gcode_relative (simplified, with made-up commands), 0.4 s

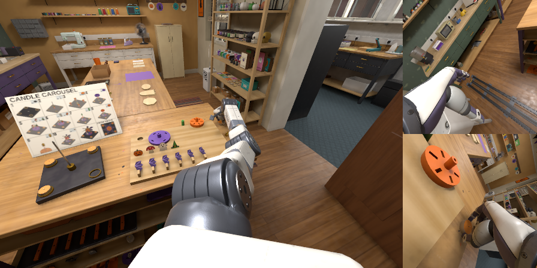R 80 -958 20, -22 -28 -93, 65 -76 7, 19, tips 15 23 125, 15 71 125, 6 43 72, -10 40 64, -21 39 58. L 555 313 248, 0 0 -100, -100 0 0, 96, tips 15 12 123, 21 -106 124, 4 -106 125, -13 -107 122, -28 -104 102. Base. Head -81 37. Camera 64 -86 577, 13 -78 -61, -99 -16 0

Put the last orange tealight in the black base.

T1 G91 G1 X0.0 Y0.0 Z15.1 A0.0 B0.0 C0.0 S4.4
T1 M100 (thumb) 0.4 2.6 0.1
T1 M100 (index) -0.2 -2.5 0.1
T1 M100 (middle) 0.1 0.1 -2.8
T1 M100 (ring) 0.1 -0.1 -2.7
T1 M100 (little) 0.1 0.0 -2.6
